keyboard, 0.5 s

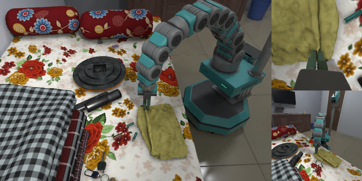R 45 748 644, 0 100 -1, -100 0 8, 3. Camera 771, -1 70 71, 100 1 0

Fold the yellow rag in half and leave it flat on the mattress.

> d30 r9 w66 e9 z3
